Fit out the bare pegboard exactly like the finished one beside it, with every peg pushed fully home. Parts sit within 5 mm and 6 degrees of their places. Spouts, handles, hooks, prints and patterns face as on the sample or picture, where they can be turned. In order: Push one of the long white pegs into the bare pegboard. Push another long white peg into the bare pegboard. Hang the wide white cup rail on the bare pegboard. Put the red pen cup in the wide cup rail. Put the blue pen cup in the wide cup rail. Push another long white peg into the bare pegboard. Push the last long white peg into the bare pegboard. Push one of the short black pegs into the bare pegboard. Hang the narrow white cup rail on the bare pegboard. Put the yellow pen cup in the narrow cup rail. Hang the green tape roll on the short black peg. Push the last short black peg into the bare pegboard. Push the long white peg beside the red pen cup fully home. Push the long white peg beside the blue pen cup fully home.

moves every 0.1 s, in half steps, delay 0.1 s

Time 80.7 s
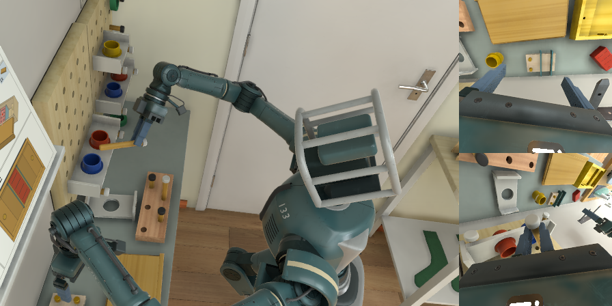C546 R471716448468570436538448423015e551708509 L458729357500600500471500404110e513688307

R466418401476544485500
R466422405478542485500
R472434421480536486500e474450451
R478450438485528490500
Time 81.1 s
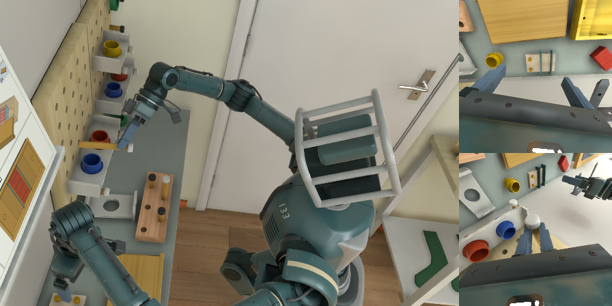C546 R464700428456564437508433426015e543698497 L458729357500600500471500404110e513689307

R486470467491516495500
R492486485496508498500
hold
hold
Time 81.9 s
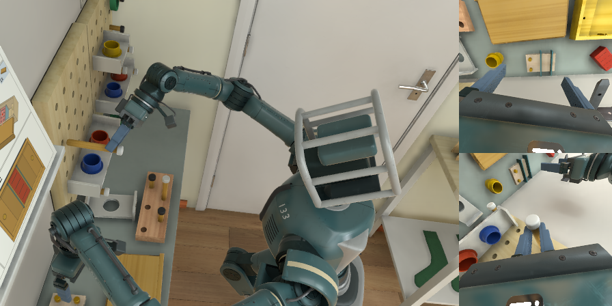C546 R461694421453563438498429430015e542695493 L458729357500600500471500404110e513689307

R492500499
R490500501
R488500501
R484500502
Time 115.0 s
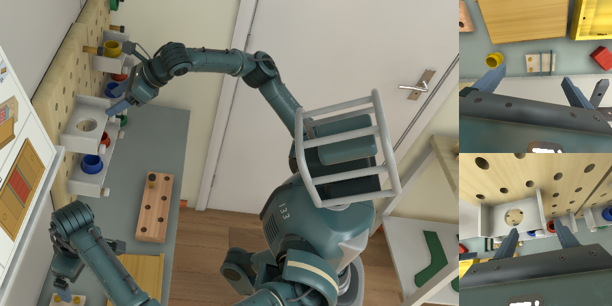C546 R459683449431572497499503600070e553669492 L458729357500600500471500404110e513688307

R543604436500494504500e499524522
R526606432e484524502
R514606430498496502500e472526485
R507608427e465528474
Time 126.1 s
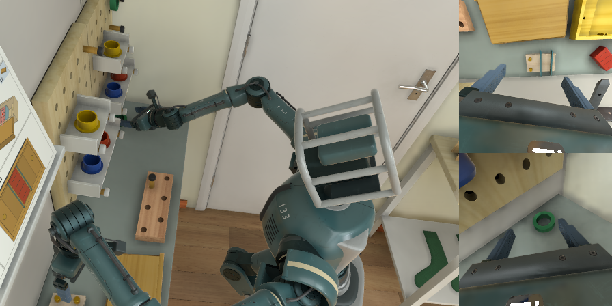C546 R453770535425548545552501586086e562712519 L458729357500600500471500404110e513689307

R472532536
R486512516
hold
R498498500
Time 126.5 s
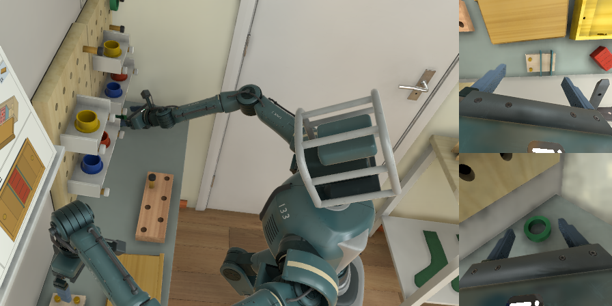C546 R449774540425548545552501586086e559716516 L458729357500600500471500404110e513689307

hold
R498502500
R493510505
R483520508
R475528513
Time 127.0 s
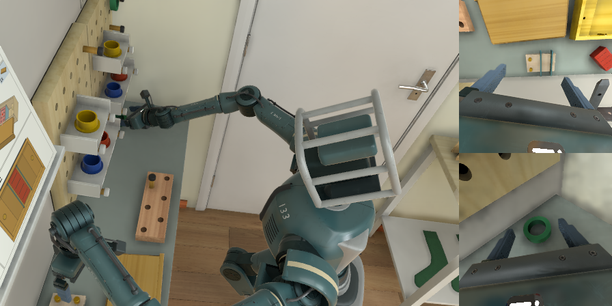C546 R448775541425548545552501586086e558717515 L458729357500600500471500404110e513689307

R474532515
R478530515
R481524510
R491512505502502500500
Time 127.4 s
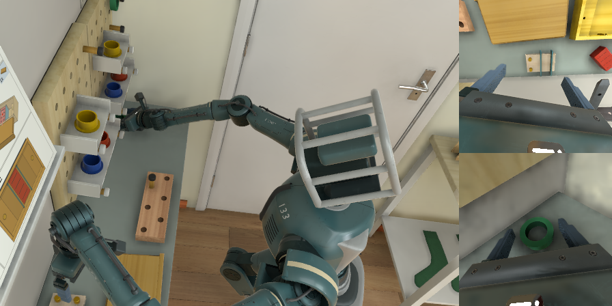C546 R442782544425548545552501586086e551724507 L457729357500600500471500404110e513689307

hold
hold
R500500500500500500460
R500500500500500500460
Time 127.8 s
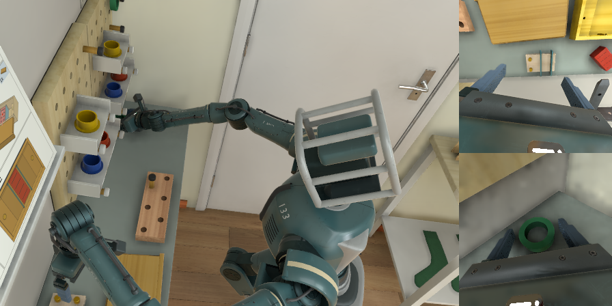C546 R442782544425548546552500585086e550725506 L458729357500600500471500404110e513689307

R500500500500500500460
R500500500500500500460
R500500502500500500460
R500500500500500500460
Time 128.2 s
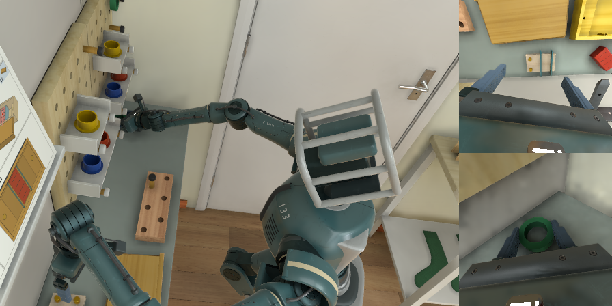C546 R442782544425548546552500585060e550725506 L457729357500600500471500404110e513689307

R500496500500500500490
R500480498500500500490
R502462498500498502490
R512442486501496508500
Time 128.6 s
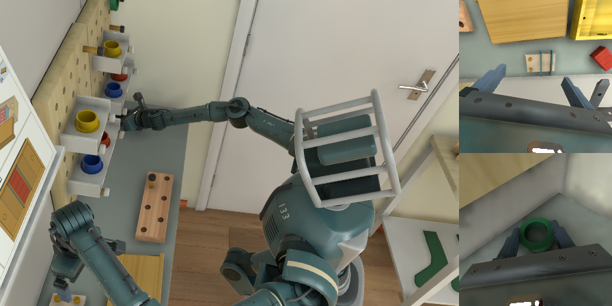C546 R442778544425547546552500585059e552722508 L457729357500600500471500404110e513689307

R527430475504496516500
R540418461507494525500
R547414452510492531500e576480559
R554412443511490537500
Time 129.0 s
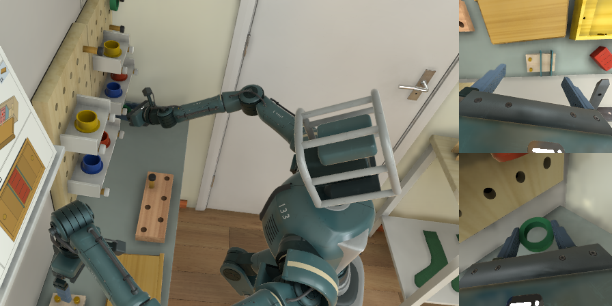C546 R450763537417533544548504588059e565716520 L458729357500600500471500404110e513689307

R557406437511490541500
R561402434511488543500
R560394430513488545500
R552390427514488547500
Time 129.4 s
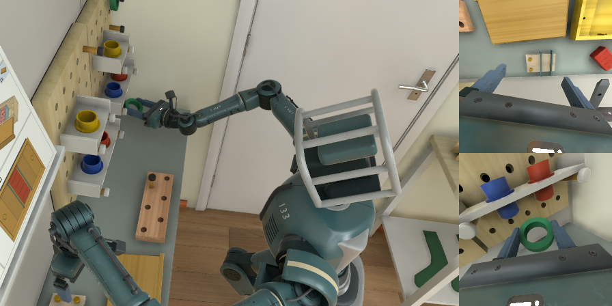C546 R461745525408507540540509591059e576716527 L457729357500600500471500404110e513689307

R541386426514488549500e523498509
R530382428514486549500e506492503
R516378432514488547500
R500376432513488545500
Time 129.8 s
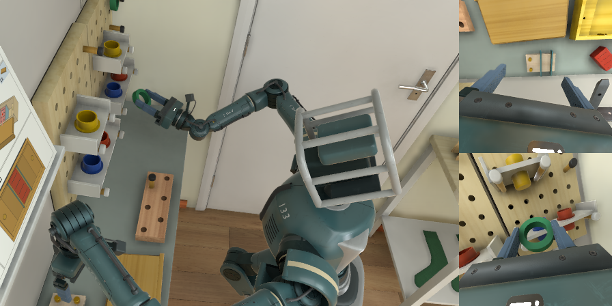C546 R469718508410469529527512596059e581715529 L458729357500600500471500404110e513689307

R488374433513488545500
R478376436513488545500e449488478
R472378439513488545500e438484469
R465378440513488545500e429478460
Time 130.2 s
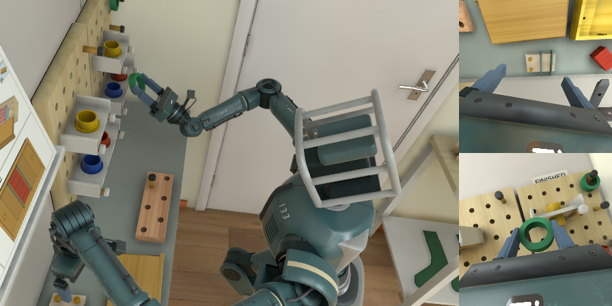C546 R465692495423439517515509598059e571713524 L458729357500600500471500404110e513689307

R459384441513488545500
R455390443513488543500
R458402451511490539500
R467428464508492529500
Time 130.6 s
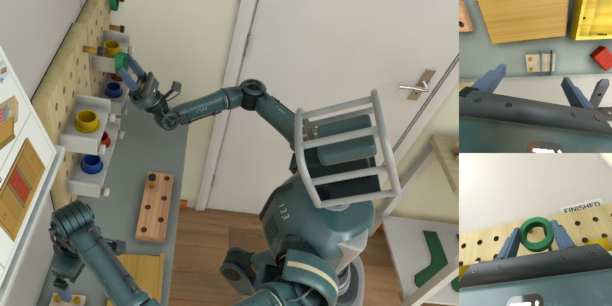C546 R456669483444417505505503600059e555710513 L457729357500600500471500404110e513689307

R477454475506494519500
R487478490503498510500
hold
hold
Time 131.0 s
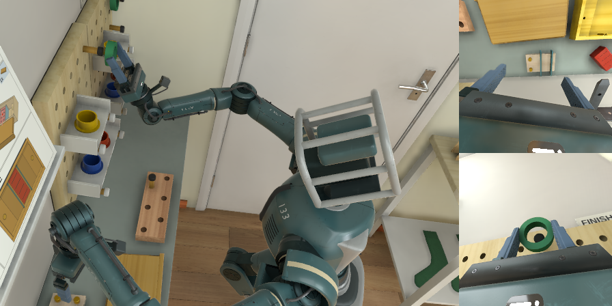C546 R453662480452412502502500600059e550708507 L457729357500600500471500404110e513689307

hold
R500500500
R498500500
R484500502
R468500502500500498500e481492476
R456502501
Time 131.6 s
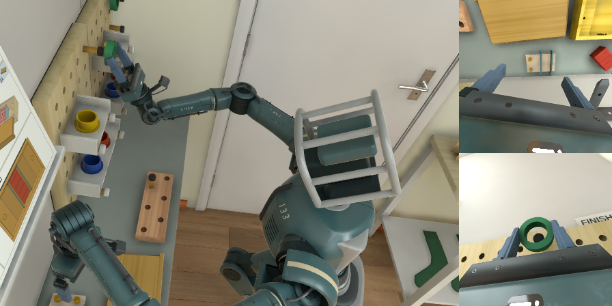C546 R452662480452412502503501600059e549708506 L458729357500600500471500404110e513689307

R454500502
R456506501
R464508500
R478514499
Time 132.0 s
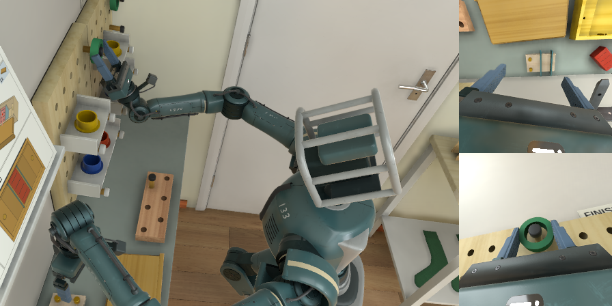C546 R443663480451413502502501600059e543708498 L457729357500600500471500404110e513688307

R490516499
hold
hold
R502500500
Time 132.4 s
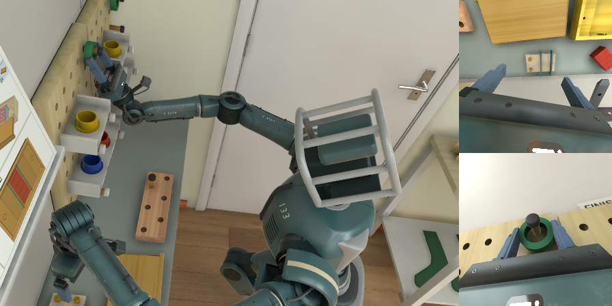C546 R440665480451413502503501600059e541709494 L457729357500600500471500404110e513688307

hold
hold
hold
hold
R500500500500500500520
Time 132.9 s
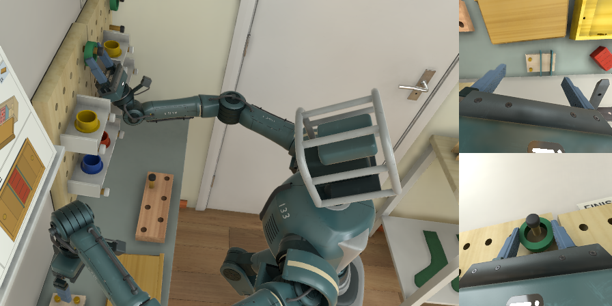C546 R440665480451413502503501600059e541709494 L457729357500600500471500404110e513688307

hold
hold
hold
hold
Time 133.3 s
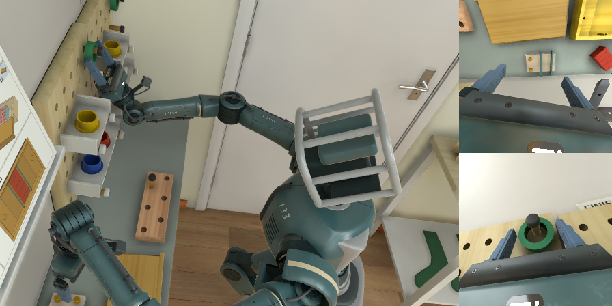C546 R440665480451413502503501600079e541709494 L458729357500600500471500404110e513688307

hold
R510500501
R532500500
R552508500499500494500
R566522496500500486500
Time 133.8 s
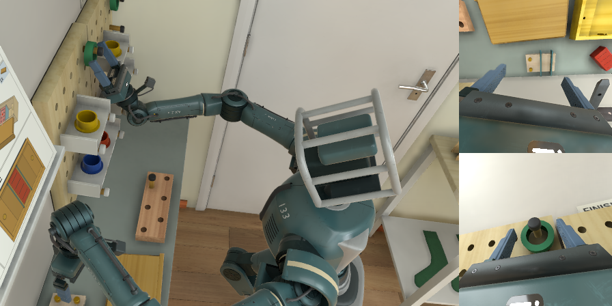C546 R444666480451413502503501600079e543709498 L457729357500600500471500404110e513688307

R561544491501500474500e564502579
R544568485499500460500e563500569
R526580483500500450500
R518580484499500444500
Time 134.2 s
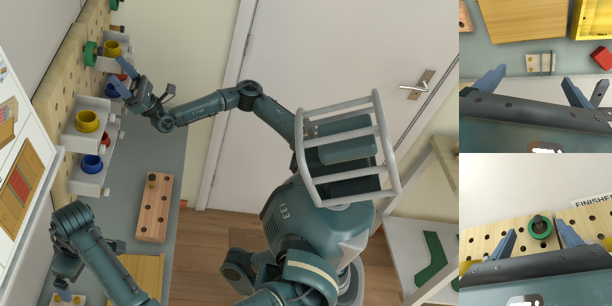C546 R456678478429430503503501600079e558710516 L457729356500600500471500404110e513689307

R516576486499498442500
R516572486499498442500
R516572486501500441500e537464524
R516570486499500442500e528456515
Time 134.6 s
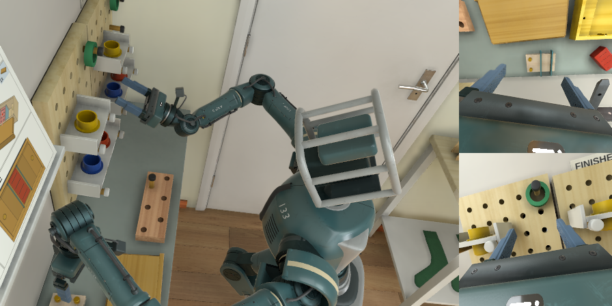C546 R459694475407465503503500600079e567706522 L458729357500600500471500404110e513688307

R517570488499500442500e523452509
R519572490499500442500e519452504
R521570491499500442500e514446498
R523570489499500442500e509444493
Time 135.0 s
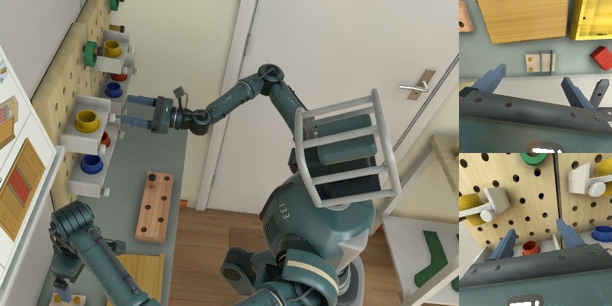C546 R463706473400500503503500600079e571698523 L457729357500600500471500404110e513688307

R525570489499500440500e502444486
R525568489497500442500e500442482
R527568491497502442500e491450477
R529570490499502440500
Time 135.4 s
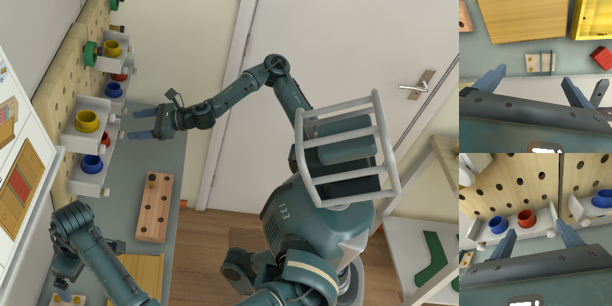C546 R468722470411545502502500600079e571685520 L458729357500600500471500404110e513689307

R531570488499500440500
R531568488497500442500
R533570486497500442500
R533570486499500442500
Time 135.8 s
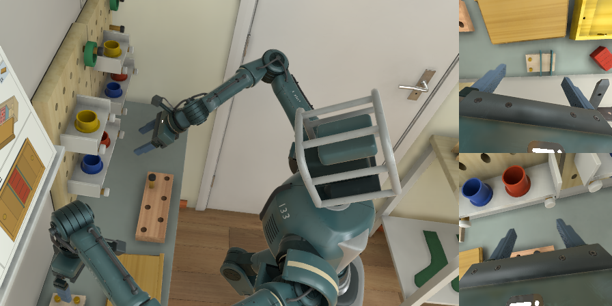C546 R474734468432574502503500600079e568680516 L458729357500600500471500404110e513689307

R534570484499500440500
R534570484497500440500
R532570484497500444500e447522460
R530568484498500448500
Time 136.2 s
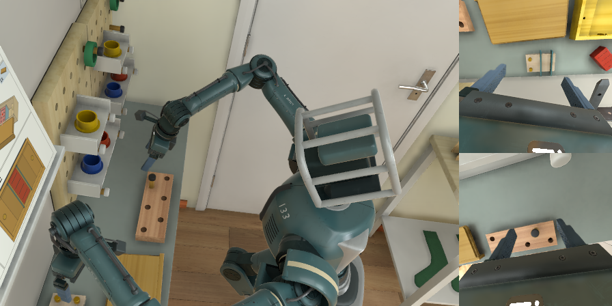C546 R480749465469595501502500600079e559682509 L458729357500600500471500404110e513689307

R526556485499500456500
R519542488500500468500
R511524493500500480500
R504510498
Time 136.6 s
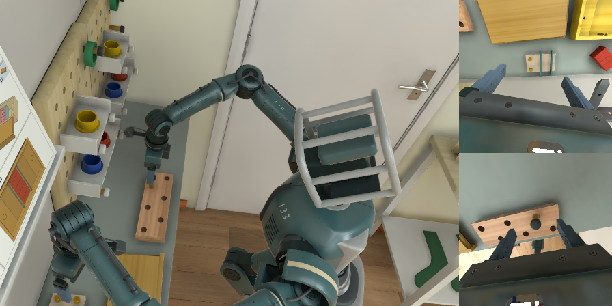C546 R485760462498600500502500600079e548689501 L457729357500600500471500404110e513689307

hold
R500500500
hold
R500504502500500500462
R500512502
R500524502502502500500
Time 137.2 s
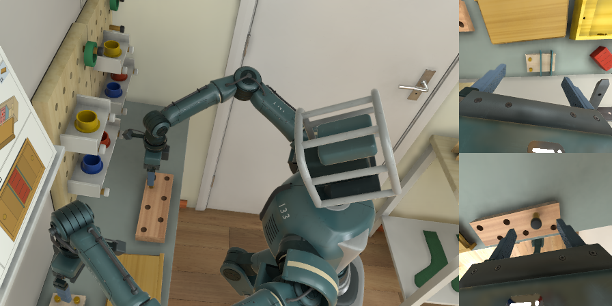C546 R485761462499600500502500600079e548690501 L458729357500600500471500404110e513689307

R500532502
R500536500e494512497
R500538500e496512498
R500530500
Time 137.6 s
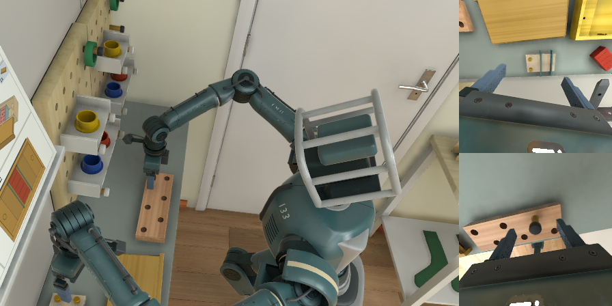C546 R486768462499600500503500600074e547692501 L457729357500600500471500404110e513688307

hold
hold
hold
hold
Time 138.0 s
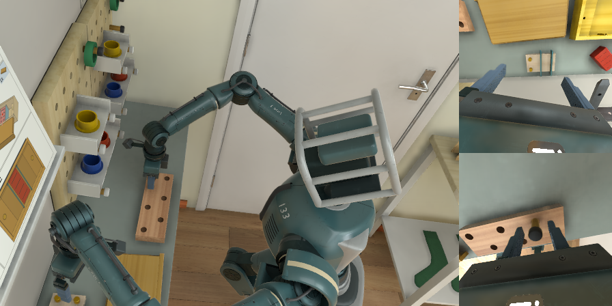C546 R486771462499600500503500600041e547693501 L458729357500600500471500404110e513688307

hold
hold
R500500500500500500460
hold
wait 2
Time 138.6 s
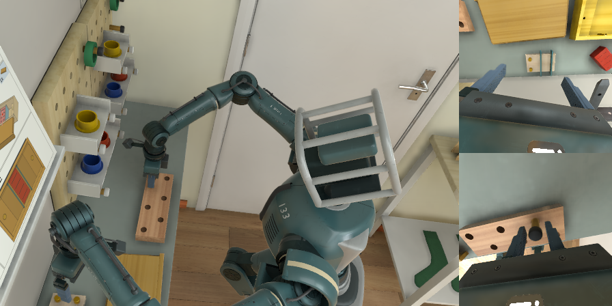C546 R485771462499600500503500600028e547693501 L457729357500600500471500404110e513688307

hold
hold
R500488500
R500468500
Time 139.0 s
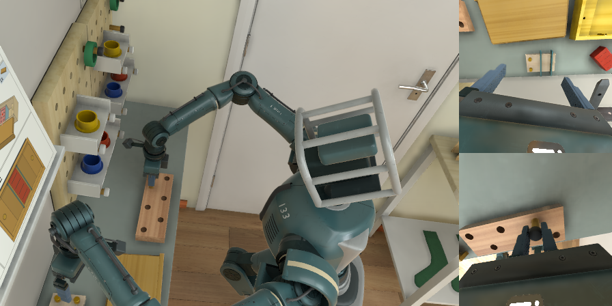C546 R485771462499600500503500600022e547693501 L458729357500600500471500404110e513688307

R500444500500500502500
R498426500500500504500e517462504
R491416505500500514500e525452509
R481412510500500530500
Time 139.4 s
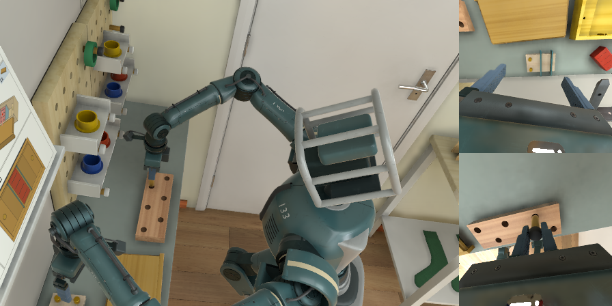C546 R485758462497600501503499600022e550686502 L457729357500600500471500404110e513689307

R474416517501500542500
R466420520502500550500
R462422521501500556500e555470536
R460422521501500558500e554474534
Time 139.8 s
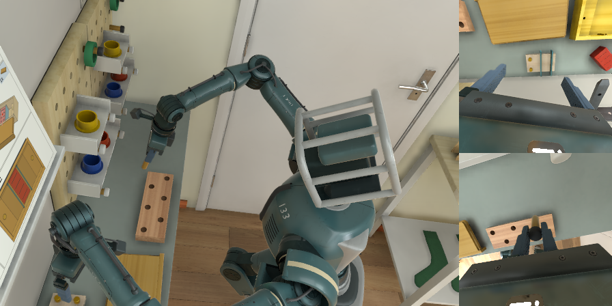C546 R480743465471596501503499600022e558680507 L458729357500600500471500404110e513689307

R460424523501500558500e550484532
R458424521501500558500e544492529
R456424521501500558500
R458424521501500556500
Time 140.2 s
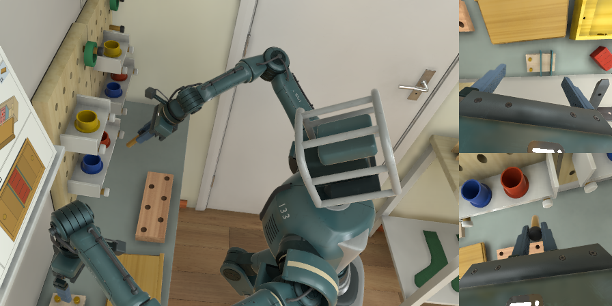C546 R472727470434575502503500600022e568676514 L457729357500600500471500404110e513689307

R456424521501500558500
R456422521501498560500
R455422524501500560500
R453422524501500558500
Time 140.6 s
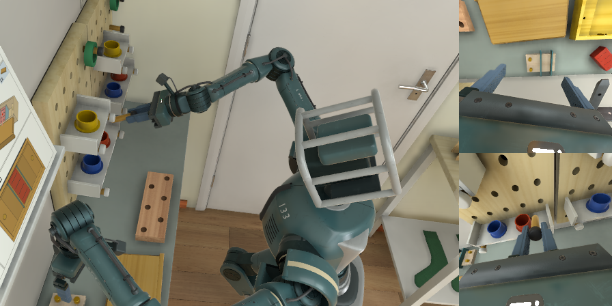C546 R463711474409542502503501600022e573680519 L458729357500600500471500404110e513689307

R452428522500500552500
R458442519501500544500
R469460514502500530500
R483478506502500516500
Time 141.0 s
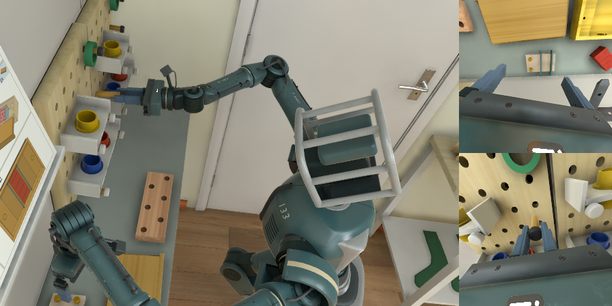C546 R453695479400504502502501600022e570691521 L458729357500600500471500404110e513689307

R492490503
R498498500500500502500
hold
hold
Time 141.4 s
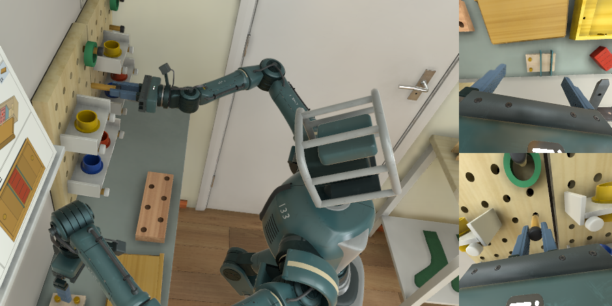C546 R452694480400500502502501600022e569692521 L457729357500600500471500404110e513689307

hold
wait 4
R492500503500502502500
R484498504
R478500501
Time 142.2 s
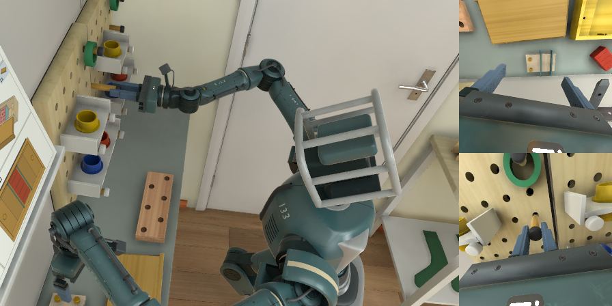C546 R451694480400499503503501600022e568692520 L458729357500600500471500404110e513689307

R480498498
R482500500
R484500502
R488502501
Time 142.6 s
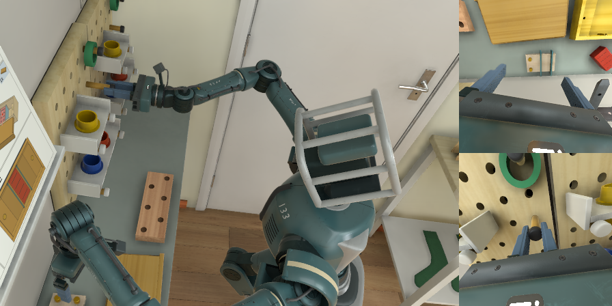C546 R447693480400499503503501600022e566692519 L458729357500600500471500404110e513689307

hold
hold
hold
R482500500
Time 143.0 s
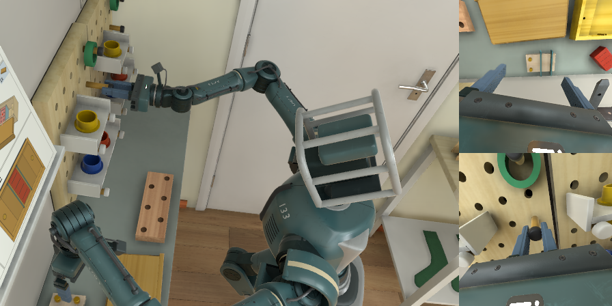C546 R446694480400499503503501600022e565693519 L458729357500600500471500404110e513689307

R468500500
R466502500
R470504500
R476504501
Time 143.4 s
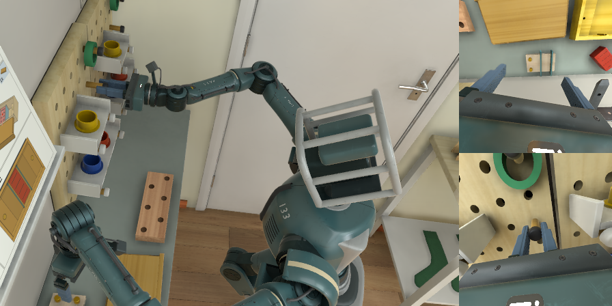C546 R441693480400499503503501600022e562693516 L458729357500600500471500404110e513689307

R480502500
hold
R490502501
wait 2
R490502501500500500510
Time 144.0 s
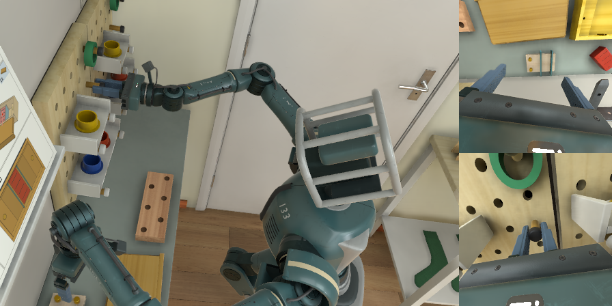C546 R440693480400499503503501600022e561693515 L458729357500600500471500404110e513689307

hold
hold
hold
R514500498
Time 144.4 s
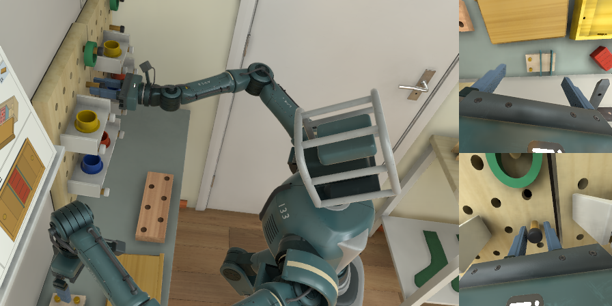C546 R438694480400499503503501600032e560693515 L457729356500600500471500404110e513689307

R532500498
R556498499
R576498499e552490534
R590500497
